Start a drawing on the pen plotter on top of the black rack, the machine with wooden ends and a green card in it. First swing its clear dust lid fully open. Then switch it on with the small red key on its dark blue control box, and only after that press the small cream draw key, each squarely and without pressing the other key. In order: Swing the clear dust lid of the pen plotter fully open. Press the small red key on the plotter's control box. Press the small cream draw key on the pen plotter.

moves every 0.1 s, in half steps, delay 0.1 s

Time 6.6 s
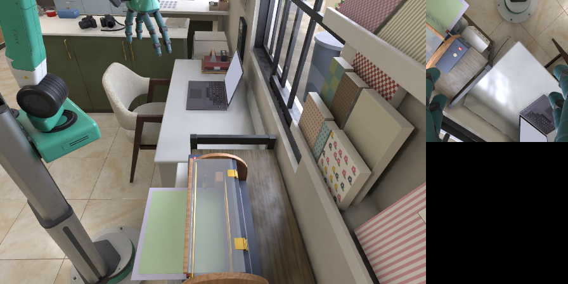C541 R453566437500600500427500568126t518426647i518574647m482574647r482426647e378512429

hold
Rt500508503i500496502m500496502r500504502
Rt500537510i500481507m500481507r500519507
Rt500569507i500458510m500458510r500542510
Rt500592489i500446508m500446508r500554508
Rt500579476i500450502m500450502r500550502
Rt500546478i500469499m500469499r500531499
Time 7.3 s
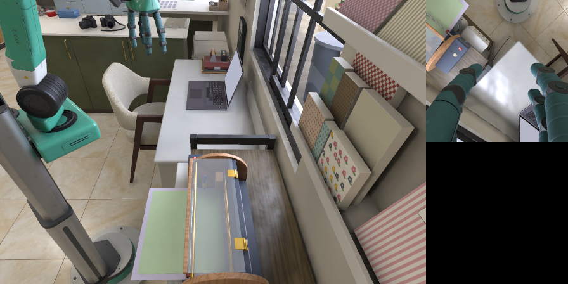C541 R453566437500600500427500568033t518491655i518541657m482541657r482459657e378512429

Rt500520487i500491499m500489499r500511499
Rt499516488i500487498m500498499r500502499
Rt495505495i500472489m500496492r500504492
Rt488490500i500476473m500492475r500508475
Rt484479502i500479457m500499458r500501458
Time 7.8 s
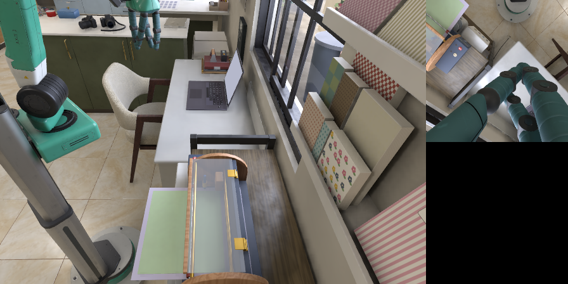C541 R453566437500600500427500568000t517522644i518530657m482510654r482490654e378512429

Rt487478502i500487458m500503463r500497463
Rt494487501i500497471m500505474r500495474
Rt497494500i500504492m500500488r500498491
Ri500502497m500503495r500497497
Rt499499500i500500497m500502498r500498498
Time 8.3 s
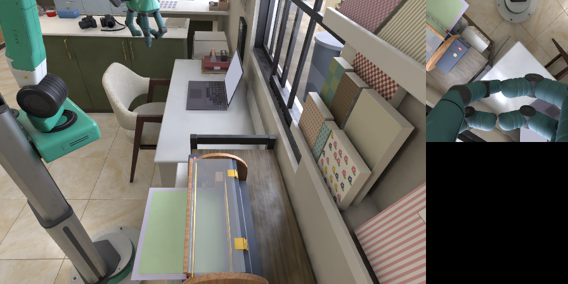C541 R453566437500600500427500568000t501499646i518512612m482509610r482490611e378512429

R502506490501504499500t500501500r500499498
R503518477503510500500
R505532459507518499500
R507546444510526499500t500501501i500499499
R509554434513532499500
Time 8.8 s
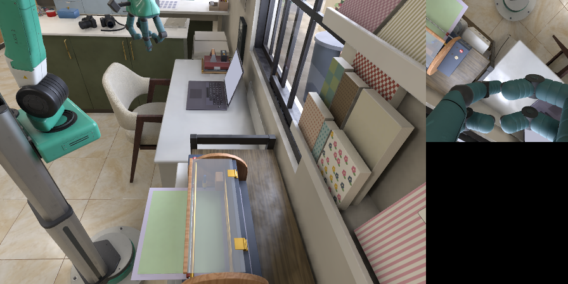C541 R453569433500600502431499573000t500500646i518512609m482511608r482489609e378512428

R507554435513536499500
R508554439514538498500
R507552446514538498500
R505552448514538498500
R507550449513536499500
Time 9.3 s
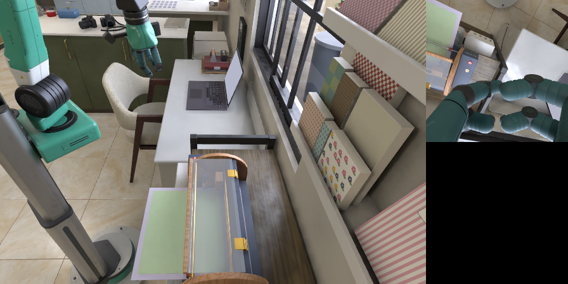C541 R455583418504599514456489589000t500500647i518511608m482511608r482489609e379512424

R508548451511536497500
R508548454511538497500
R507548455514538498500
R507548458514538498500
R508548456514538498500
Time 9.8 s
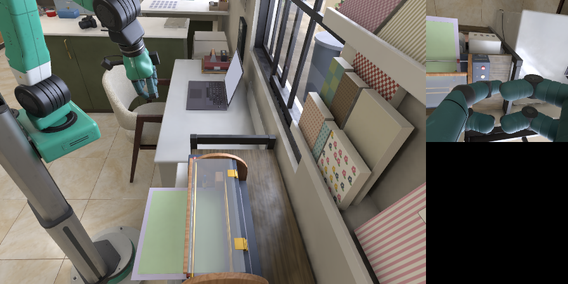C541 R457595407512597523486479597000t500500647i518511608m482511608r482489609e383513419

R508546459514536498500
R507548461514536498500
R507548461513538499500
R508548459513538499500
R509548461514538498500
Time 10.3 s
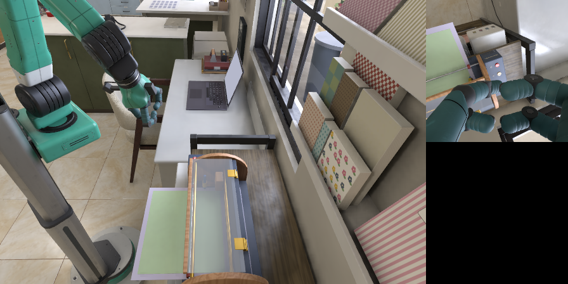C541 R459607396522593529517467593000t500500647i518511608m482511608r482489609e387515413

R509550461514536498500
R509552461513536499500
R511552462513538499500
R511556462514538498500
R512558461513538496500
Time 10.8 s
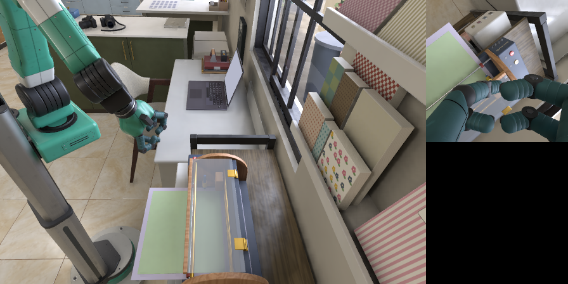C541 R462620386533589531544456578000t500500647i518511608m482511608r482489609e393518404

R515558461511536497500
R518562464513536499500
R521566464514536498500
R525574465514536498500
R529576467511536497500
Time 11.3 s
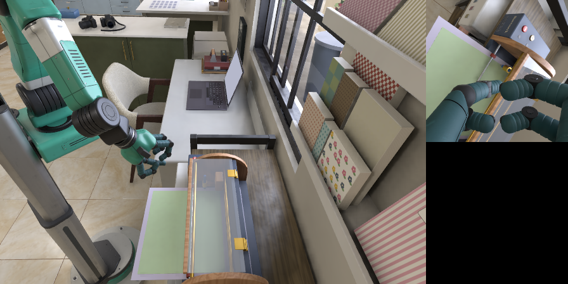C541 R467635377545584529565447554000t500500647i518511608m482511608r482489609e401526392

R530570477510528499500
R529554487504516499500
R520532495501506499500
hold
hold
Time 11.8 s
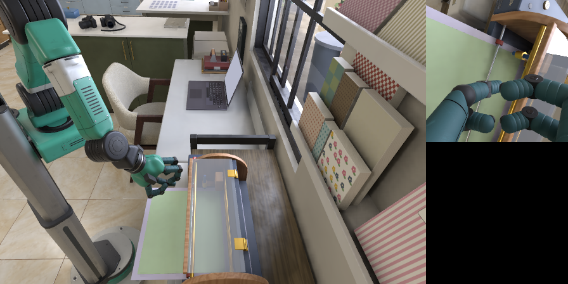C541 R473650371551582526573443537000t500500647i518511608m482511608r482489609e411535383

hold
R500500500
R506502500
R520504500
R537508501
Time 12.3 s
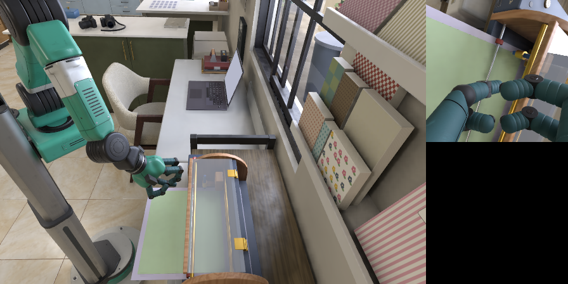C541 R474650371551582526573443537000t500500647i518511608m482511608r482489609e411536383

R545510501
R545510501
R538506502
R530500502
R520492500
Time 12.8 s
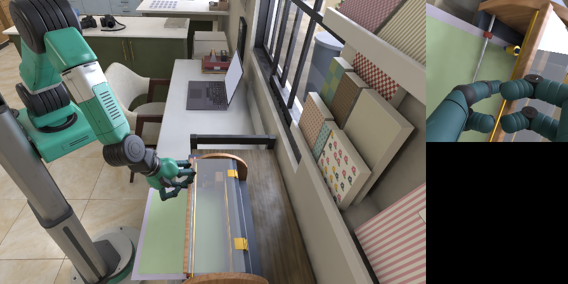C541 R484652372551582526573443537000t500500647i518511608m482511608r482489609e417540383

R510484499
R503474500
R501462501
R503446500
R508434500t500502499
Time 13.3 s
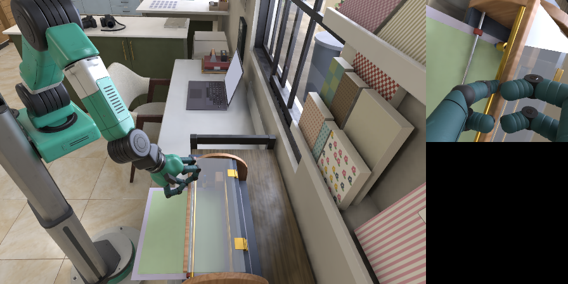C541 R486648372551582526573443537000t500499648i518511608m482511608r482489609e416538385

R517424500
R527420502t500503498
R540418501
R551420501
R561428503t500504498
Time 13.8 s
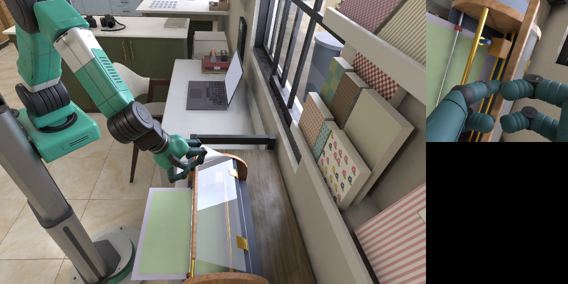C541 R492629372551582526573443537000t500499647i518511608m482511608r482489609e412531391

R569436503
R576448502
R583456503
R583470503
R582480505
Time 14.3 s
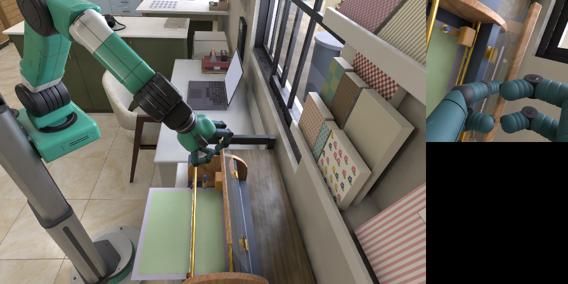C541 R509614372551582526573443537000t500500647i518511608m482511608r482489609e417535393

R575490503
R566498503
R558504503
R548506501
R537506501
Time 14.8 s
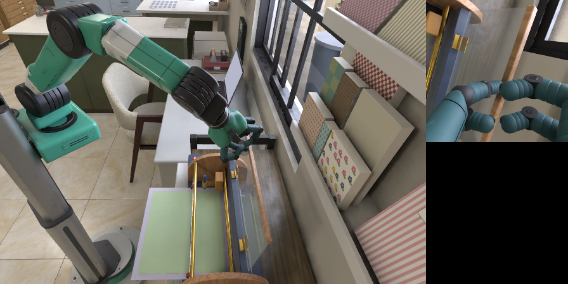C541 R526612373551582526573443537000t500501646i518511608m482511608r482489609e429546392

R528504501
R520504500t500502499
R514502500
hold
R503500500
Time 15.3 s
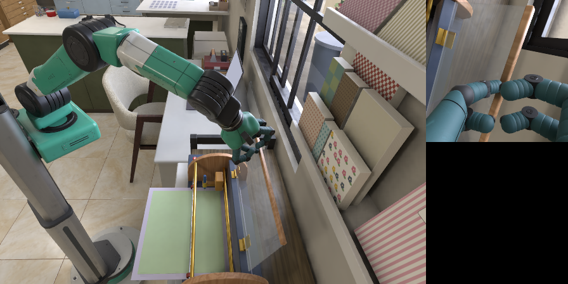C541 R533613373551582526573443537000t500499647i518511608m482511608r482489609e434552391

Rt499504499
Rt499505499
hold
R492500500t500505498
R474500502t500504498
R446500513498502504500t500503498
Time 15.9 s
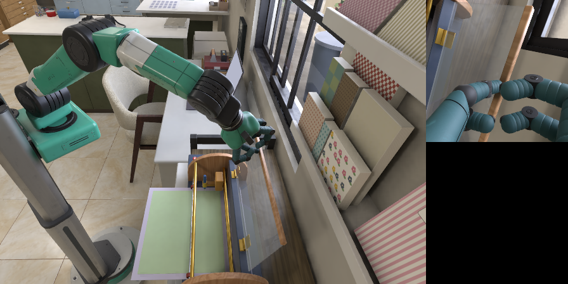C541 R533613373551582526573443537000t500500648i518511608m482511608r482489609e434552391

R420500526494508511500t500499500
R407506545491514520500t500497501
R408514560488520525500
R416522569487524529500
R425526572485524531500
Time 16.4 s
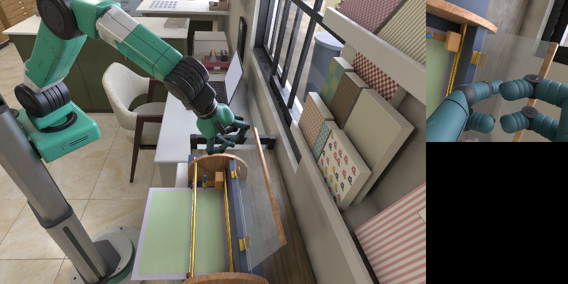C541 R514615381544588517582453533000t500501647i518511608m482511608r482489609e422535400

R433530572485524531500
R439536575484524532500
R444544575485524531500
R447554575487524532500
R453566570487524529500
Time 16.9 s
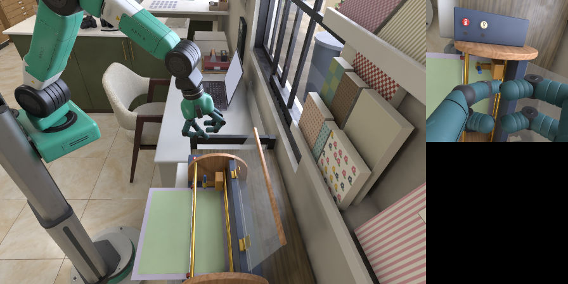C541 R497623399522598498596479518000t500500647i518511608m482511608r482489609e418528415

R462574561488522525500
R473572545491516520500
R485560525495508513500
R494540508498504507500
hold
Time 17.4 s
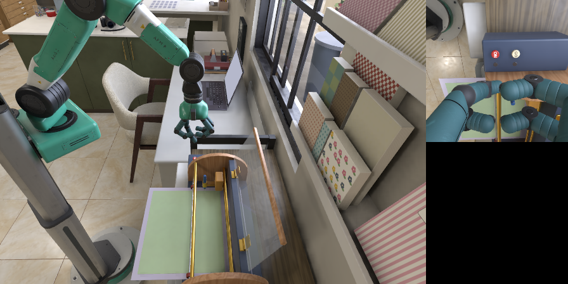C541 R488640412501599488600499504000t500500647i518511608m482511608r482489609e426534423

hold
hold
hold
R500504500
R501518501
R500536503
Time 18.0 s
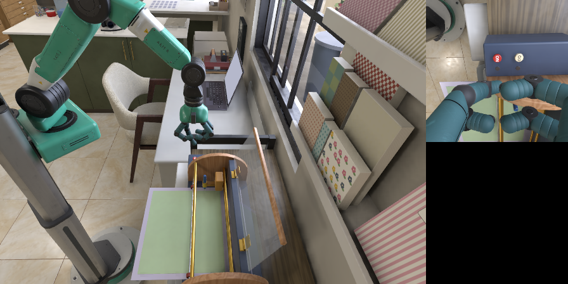C541 R488642412500599488600500503000t500500647i518511608m482511608r482489609e427535423

R501546504
R501548504
R500546503
R499546501
R500538500
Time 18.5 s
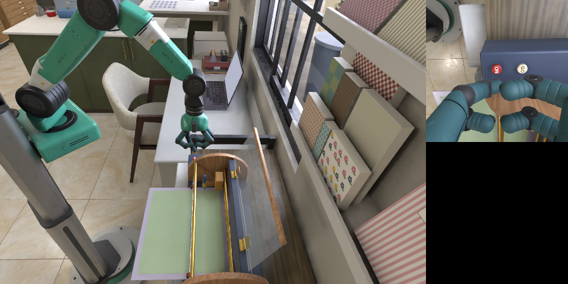C541 R488653413500599488600501503000t500500647i518511608m482511608r482489609e432539424

R500528500
R500520500
R500514500
R500512500
R500510500
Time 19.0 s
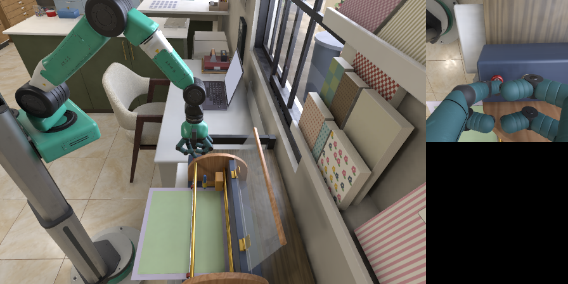C541 R488660413500599488600500503000t500501647i518511608m482511608r482489609e436543424

hold
R501504499
R501492499t501498501
R503476500
R506458500
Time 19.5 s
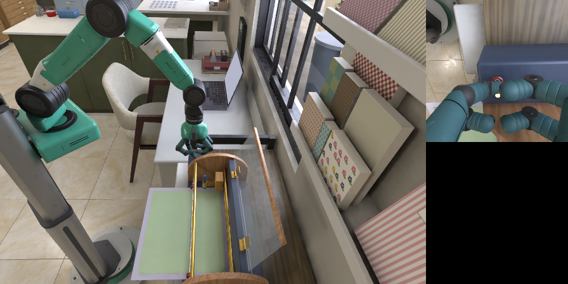C541 R488660413500599488600500503000t500501646i518511608m482511608r482489609e436543424

R514448500
R531456501t500501500
R542472501
R544492502500500500500
R535506502
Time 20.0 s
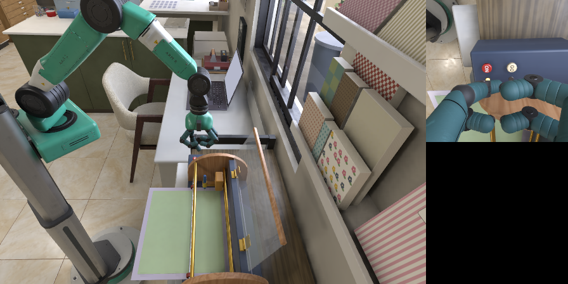C541 R493650413500599488600500503000t500500647i518511608m482511608r482489609e434541424

R520508500
hold
hold
hold
R500510500
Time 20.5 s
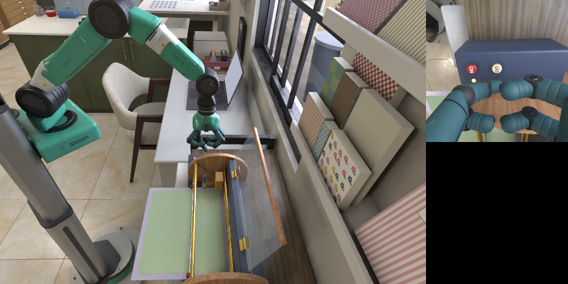C541 R498651413500599488600500503000t500500647i518511608m482511608r482489609e437544424

R500522500
R500530500
R500530500
R500526500
R500522500
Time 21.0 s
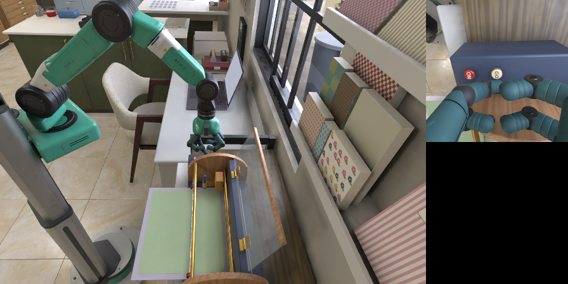C541 R498656413500599488600500503000t500500647i518511608m482511608r482489609e439546424

R500520500
R500516500
R500512500
R500508500
Rt500499500
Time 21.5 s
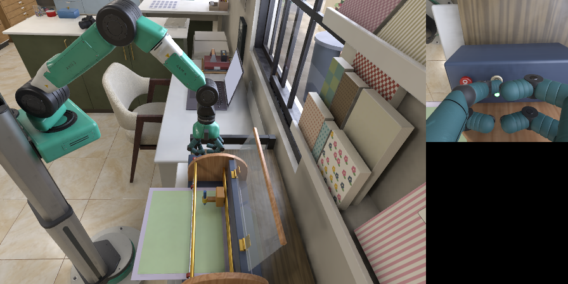C541 R498660413500599488600500503000t500501647i518511608m482511608r482489609e440549424

R500504500t500499500
R500490500
R500472500
R500444500t500498501
R496424501t500499500
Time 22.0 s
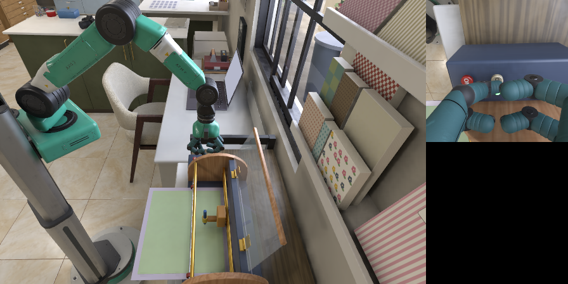C541 R498658413500599488600500503000t500500647i518511608m482511608r482489609e439547424

R489408503
R477402505t500501500
R462406509
R449414513
R442426514
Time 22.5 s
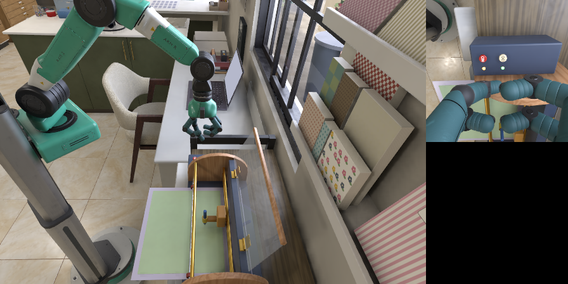C541 R494636414501599488600500503000t500500647i518511608m482511608r482489609e428535425

R442442514
R453460512
R466474508
R482488504
hold
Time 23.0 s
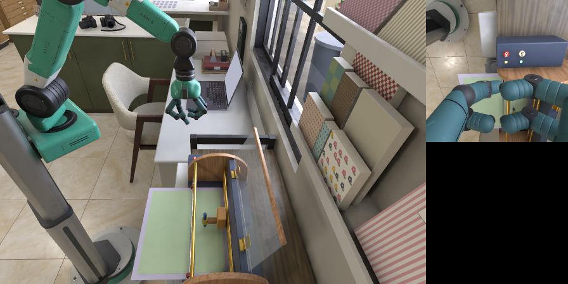C541 R481623418501599488600500503000t500500647i518511608m482511608r482489609e414525426

hold
hold
hold
hold
hold
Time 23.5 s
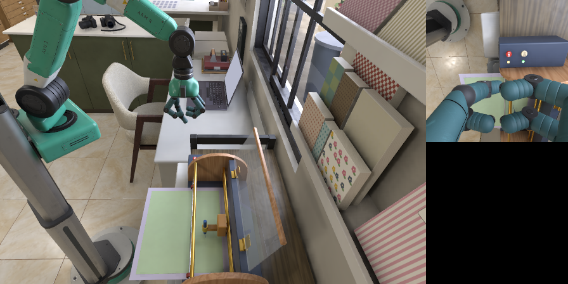C541 R480622418500599488600500503000t500500647i518511608m482511608r482489609e413525426

hold
Rt501498501i500500502m500500502r500500501
Rt504485505i500505515m500505515r500495514
Rt507462507i500525534m500525534r500475534
Rt512445503i500550536m500550536r500449536
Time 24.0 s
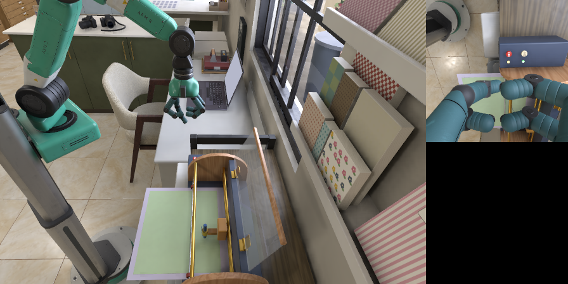C541 R480622418500599488600500503000t501497648i518512612m482512612r482488612e413525426

Rt512446497i500553524m500553524r500447524
Rt509461493i500537507m500537507r500463507
Rt506479494i500520499m500520499r500480499
Rt504491496i500508498m500508498
Rr500496499
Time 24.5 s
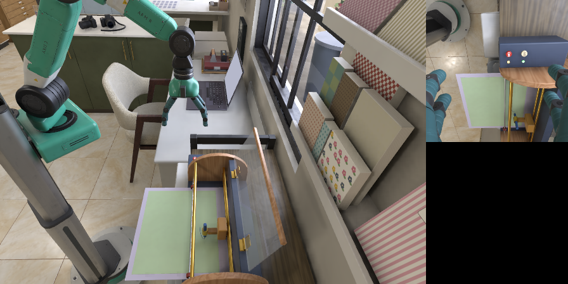C541 R480622418500599488600500503124t516429648i518570648m482570648r482430648e413525426

hold
hold
hold
hold
hold
